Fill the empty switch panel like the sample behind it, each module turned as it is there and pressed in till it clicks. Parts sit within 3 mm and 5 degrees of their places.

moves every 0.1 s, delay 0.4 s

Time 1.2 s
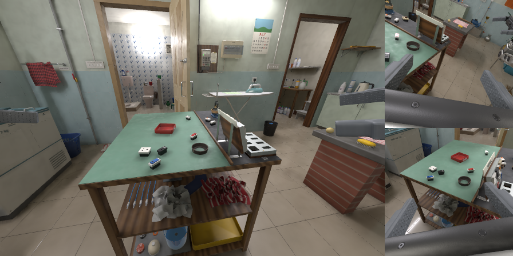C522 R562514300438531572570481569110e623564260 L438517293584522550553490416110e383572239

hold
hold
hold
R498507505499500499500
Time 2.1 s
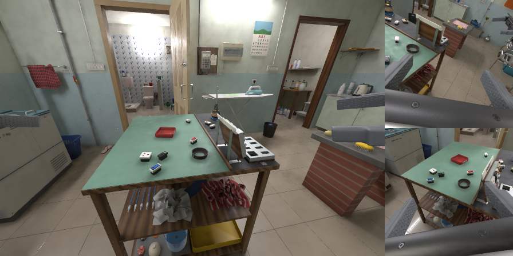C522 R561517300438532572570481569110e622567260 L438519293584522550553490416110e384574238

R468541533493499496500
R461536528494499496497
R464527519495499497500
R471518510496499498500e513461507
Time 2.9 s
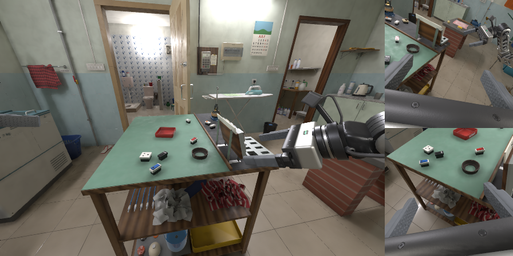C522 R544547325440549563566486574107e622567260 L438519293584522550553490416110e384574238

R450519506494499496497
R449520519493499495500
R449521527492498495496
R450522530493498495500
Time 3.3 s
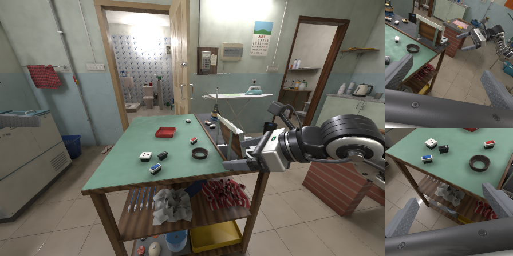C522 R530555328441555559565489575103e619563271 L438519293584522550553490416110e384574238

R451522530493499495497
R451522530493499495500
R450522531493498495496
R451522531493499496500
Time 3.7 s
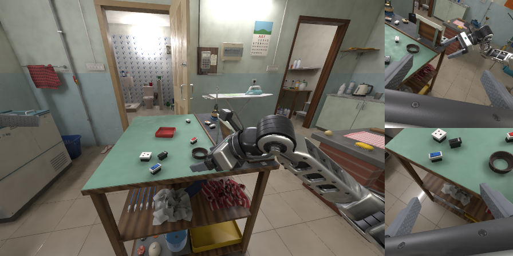C522 R510562333444564553563492577096e595570293 L438519293584522550553490416110e384573238

R454521529493499496500
R458518527494499496500
R466515522496499497496
R475511516497500499500
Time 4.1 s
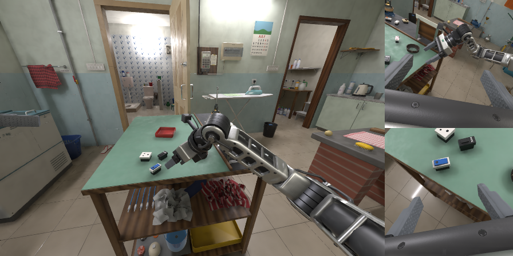C522 R488572346448573544561495579089e572569304 L438519293584522550553490416110e384574238

R484508512497500500500
R490506508498500500500
R495503504
R498501502500500500500
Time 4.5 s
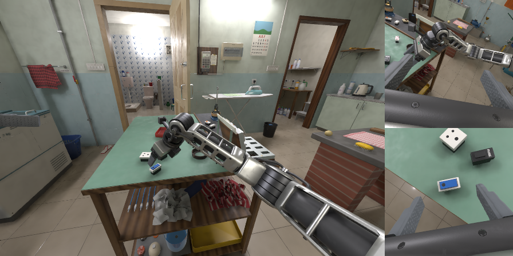C522 R469580358453581536559498581085e551564308 L438519293584522550553490416110e384574238

hold
hold
hold
R500511501500501500488
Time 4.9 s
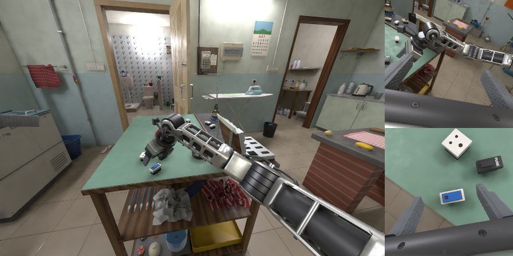C522 R462583363455583533559500581085e545561308 L438519293584522550553490416110e384574238

R498522502500502500485
R498524502
R498518501
R499515501
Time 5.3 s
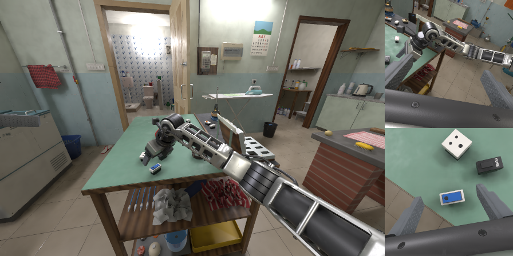C522 R462584363455583533559500581085e544561308 L438519293584522550553490416110e384574238

R499513501
R499508501
hold
hold
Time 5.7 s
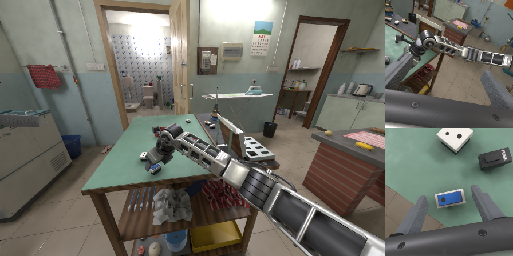C522 R461592364455583534560500580070e544565307 L438519293584522550553490416110e384574238

R500499500500500500460
R500499500500500500460
R500500500500500500460
R500500500500500500490
R500500500500500500490
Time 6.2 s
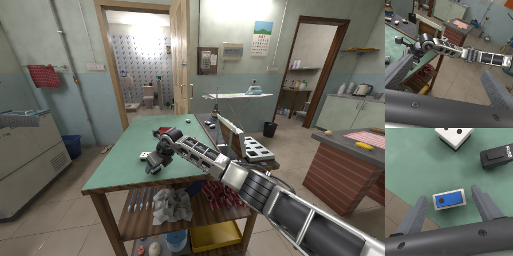C522 R461596364455583534560500580070e544566306 L438519293584522550553490416110e384574238

R500500500500500500490
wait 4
R500489500
R500476500
R500466500
R500464499e495485504
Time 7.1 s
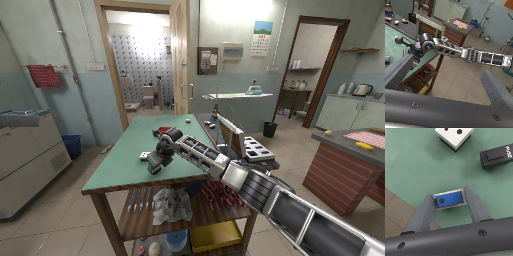C522 R461596364455583534560500580048e544566306 L438519293584522550553490416110e384574238

R500469499
R500479500
R500489501
hold
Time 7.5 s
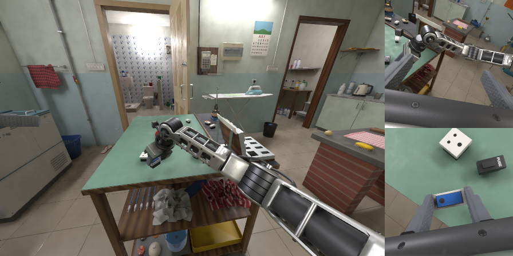C522 R461585364455583534560500580048e543562308 L438519293584522550553490416110e384574238

hold
hold
B504500501
B514500504
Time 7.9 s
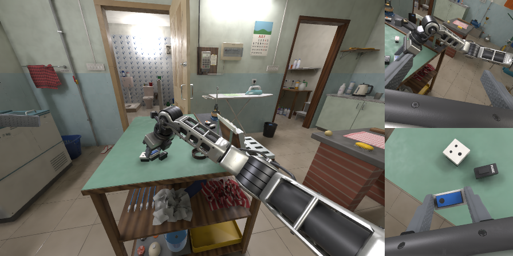C522 R461577364455583534560500580048e542558309 L438519293584522550553490416110e384574238

B529500507
B543500510
B552501513
B556501514
B556501514
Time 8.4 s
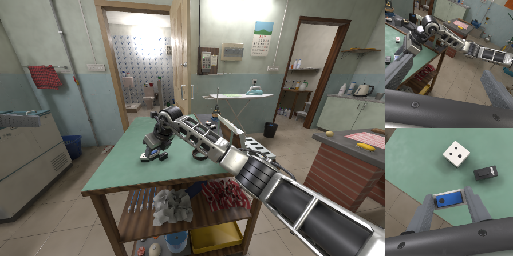C522 R461577364455583534560500580048e542558309 L438519293584522550553490416110e384574239

B551500513
B542500511
B529500507
B513501503
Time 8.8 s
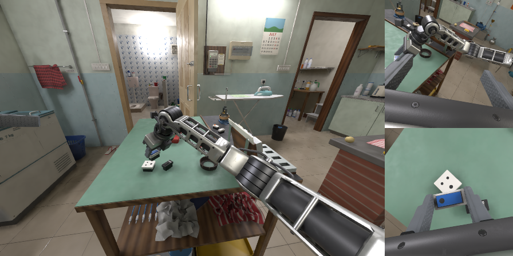C522 R461577364455583534560500580048e542558309 L438519293584522550553490416110e384574238

hold
hold
hold
hold
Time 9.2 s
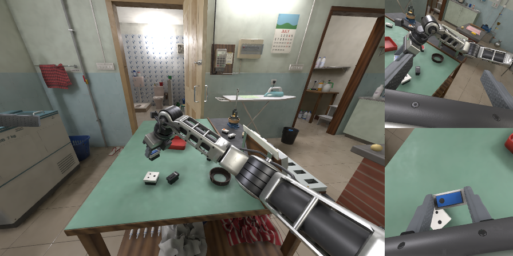C523 R461578364455583533560500580048e542557308 L438519293584522550553490416110e384574238

hold
R505496506500501500500
R511491513500502500500
R519485523500504500500
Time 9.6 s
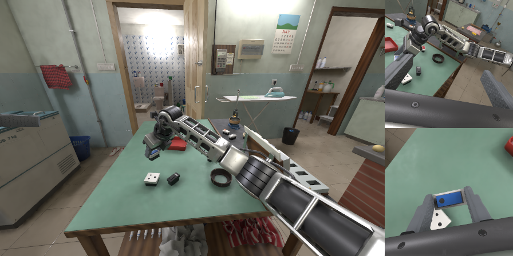C522 R461577364455583534560500580048e542558309 L438519293584522550553490416110e384574238

R526480531500506500500
R532475537500507500500
R534473541500508500500
R536473542501508500500
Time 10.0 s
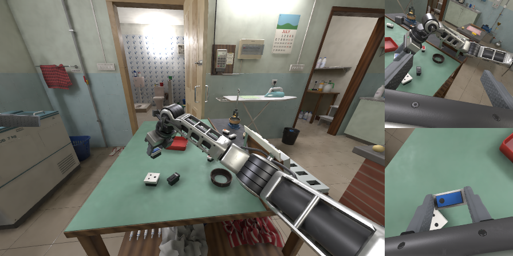C522 R463575367456583534561500579048e542556309 L438519293584522550553490416110e384574238

R538474539501508500500
R545477532500509500500
R552481524500509500500
R557488520501509500500
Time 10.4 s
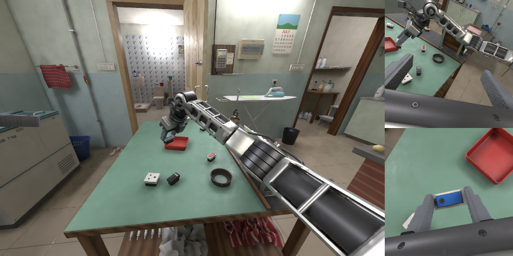C522 R476565382459583538569500573048e543545311 L438519293584522550553490416110e384574238

R559494518501508500500
R559498514500508499500
R560499511500508499500
R560500509500508500500
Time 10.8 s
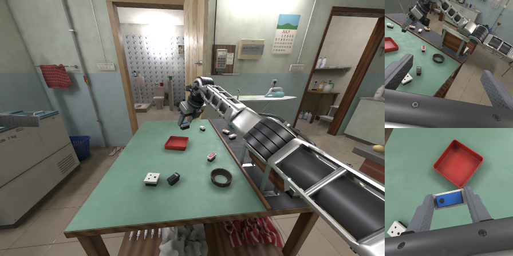C522 R496555396464583543577500563048e546534312 L438519293584522550553490416110e384574238

R561501508500508500500
R561500506500508500500e525502498
R561500505500508500500e522500498
R561500504500508500500
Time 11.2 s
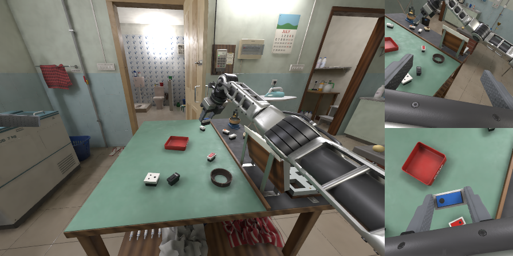C522 R522553403471583548585499553048e559534312 L438519293584522550553490416110e384574238

R561501501500508500500
R560506497500508500500
R558510492500508500500
R555515483500508500500
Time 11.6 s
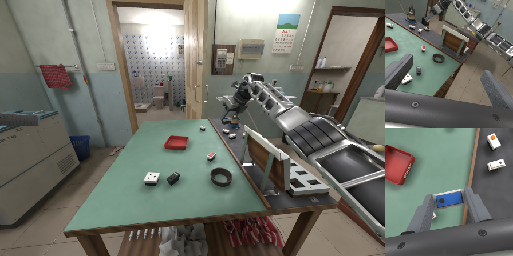C522 R549553405476583551590500543048e571534311 L438519293584522550553490416110e384573238

R551519475500508500500
R547522469500508500500
R544524466499508500500
R543524465499508500500
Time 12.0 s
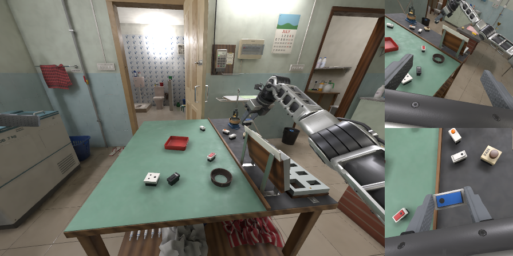C522 R576556404482583553595500531048e583536307 L438519293584522550553490416110e384574238

R541524467500507500500e534516463
R532527474500505500500
R521529482500504500500
R510526491
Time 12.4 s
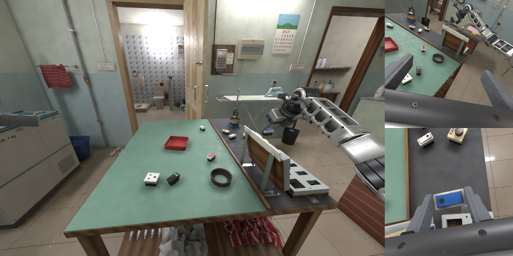C522 R597565391490583555598500519048e604548295 L438519293584522550553490416110e384574238

R503519498
R500511500
R500504500
hold
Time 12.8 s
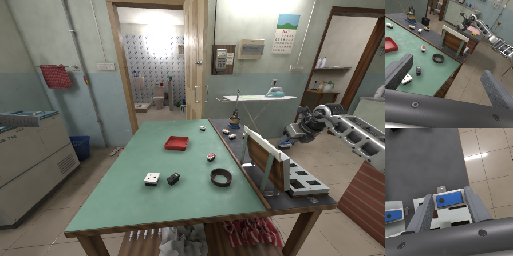C522 R610575380494583556599500511048e616554280 L438519293584522550553490416110e384574238

hold
hold
R500505499
R500509497499501501500
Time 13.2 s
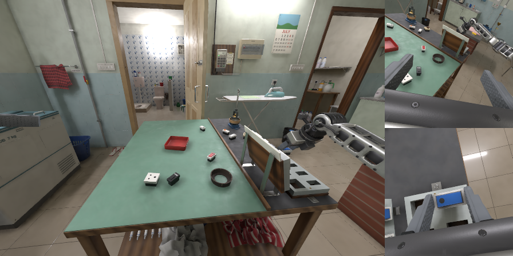C522 R612582379495583556600500510048e617555278 L438519293584522550553490416110e384574238

R500510498
R500509500500500500500
R499508500
R500506500
R500506500
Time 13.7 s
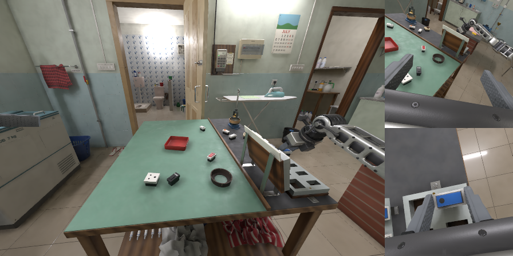C522 R612584378495583556600500509048e617556278 L438519293584522550553490416110e384574238

R500506500
R499507500
R499507500
R500507500
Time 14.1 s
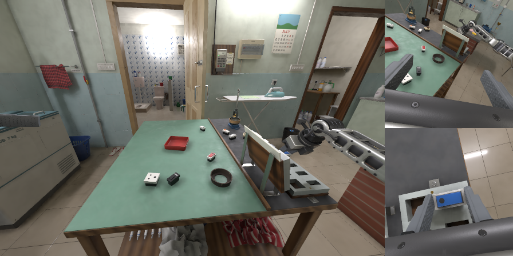C522 R612587378495583556600500509048e617556277 L438519293584522550553490416110e384574238

hold
hold
hold
R499509500
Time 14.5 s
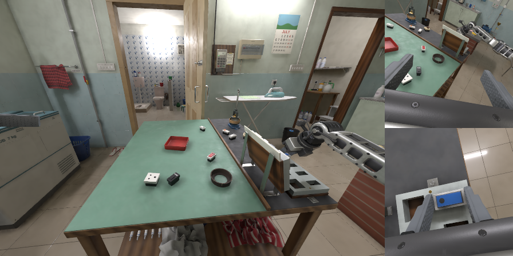C522 R612589378495583556600500509048e618557277 L438519293584522550553490416110e384574238

R499514500
R499517500
R500521500
R500521500
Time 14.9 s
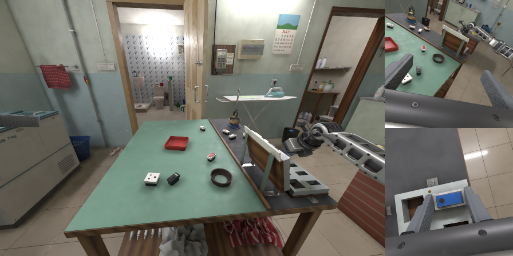C522 R612590378495583556600500509048e618557276 L438519293584522550553490416110e384574238

hold
hold
R499511500
R499505500
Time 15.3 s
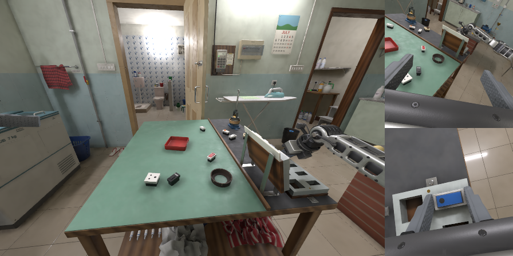C522 R612592379495582557600500509049e618558276 L438519293584521550553490416110e384574239

R499501500
R499499500
R499498500
hold
hold
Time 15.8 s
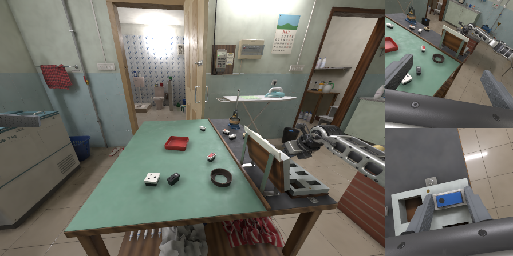C522 R612592378495582557600500509048e618558276 L438519293584522550553490416110e384574239

R500498500499500500510
hold
hold
hold
R500495500
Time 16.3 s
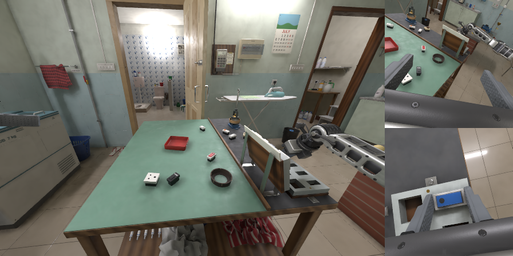C522 R612592378495583556600500509048e617558276 L438519293584522550553490416110e384573238

R500484500
R497472499
R492462498500502500500
R484456496499504500500
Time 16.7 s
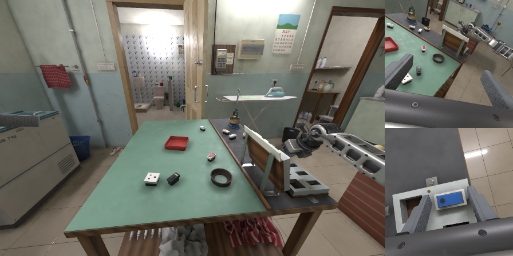C522 R612592378495583555600500509058e617558277 L438519293584522550553490416110e384574238

R475453494497506500500
R469451493496507500500
R467451492496508500500
R466452492497508500500
